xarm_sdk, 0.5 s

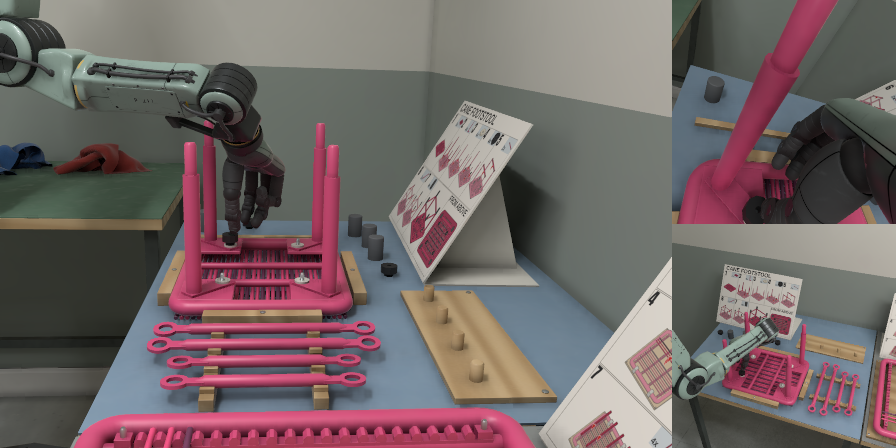R 489 105 74, -12 4 -99, 21 98 1, 33, tips 20 30 149, 31 83 150, 8 82 150, -13 49 80. Base. Camera 833 -947 372, -16 95 -27, 98 18 3
arm.set_servo_cartesian([489.0, 104.8, 73.6, 179.4, -7.3, 168.1])
arm.set_gripper_position(243)
arm.move_thumb(20.5, 30.3, 148.8)
arm.move_index(30.8, 82.5, 149.9)
arm.move_middle(8.0, 82.3, 150.2)
arm.move_ring(-13.3, 48.5, 79.7)
base.move(0.0, 0.0, 0.0)

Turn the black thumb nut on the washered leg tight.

arm.set_servo_cartesian([476.7, 79.5, 73.6, 180.2, -0.4, 185.0])
arm.set_gripper_position(244)
arm.move_thumb(20.4, 30.2, 149.2)
arm.move_index(30.8, 82.6, 149.9)
arm.move_middle(8.0, 82.4, 150.1)
arm.move_ring(-13.2, 48.5, 79.9)
